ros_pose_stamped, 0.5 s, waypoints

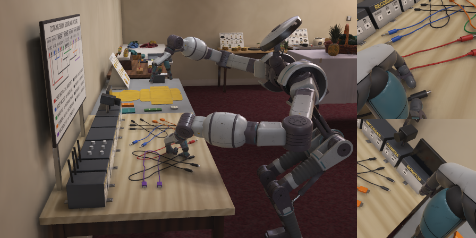R 782 -379 233, 0 -1 -100, 93 38 0, 83, tips 21 -14 152, 22 125 154, 8 54 93. L 728 325 -1, -23 -24 -94, -73 68 0, 13, tips 24 -35 133, 26 -81 135, 8 -54 93. Base. Camera 874 1960 702, -8 -95 -30, -100 9 0
right_pose: {position: {x: 0.7820, y: -0.3794, z: 0.2331}, orientation: {x: 0.559, y: 0.829, z: -0.002, w: 0.003}}
right_gripper: {position: 0.0832}
right_thumb: {thumb_x: 0.0214, thumb_y: -0.0138, thumb_z: 0.1518}
right_index: {index_x: 0.0219, index_y: 0.1254, index_z: 0.1541}
right_middle: {middle_x: 0.0084, middle_y: 0.0542, middle_z: 0.0931}
left_pose: {position: {x: 0.7277, y: 0.3251, z: -0.0014}, orientation: {x: 0.393, y: -0.904, z: 0.067, w: 0.155}}
left_gripper: {position: 0.0125}
left_thumb: {thumb_x: 0.0245, thumb_y: -0.0349, thumb_z: 0.1328}
left_index: {index_x: 0.0259, index_y: -0.0813, index_z: 0.1351}
left_middle: {middle_x: 0.0082, middle_y: -0.0543, middle_z: 0.0931}
base: {forward: 0.0000, left: 0.0000, turn_left: 0.000}

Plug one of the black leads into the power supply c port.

right_pose: {position: {x: 0.7826, y: -0.3786, z: 0.2321}, orientation: {x: 0.559, y: 0.829, z: -0.003, w: 0.002}}
right_thumb: {thumb_x: 0.0212, thumb_y: -0.0135, thumb_z: 0.1519}
right_index: {index_x: 0.0218, index_y: 0.1295, index_z: 0.1525}
right_middle: {middle_x: 0.0084, middle_y: 0.0545, middle_z: 0.0926}
left_pose: {position: {x: 0.7277, y: 0.3251, z: -0.0063}, orientation: {x: 0.393, y: -0.904, z: 0.066, w: 0.157}}
left_gripper: {position: 0.0061}
left_thumb: {thumb_x: 0.0235, thumb_y: -0.0389, thumb_z: 0.1328}
left_index: {index_x: 0.0259, index_y: -0.0763, index_z: 0.1351}
left_middle: {middle_x: 0.0082, middle_y: -0.0544, middle_z: 0.0932}
base: {forward: 0.0000, left: 0.0001, turn_left: 0.000}
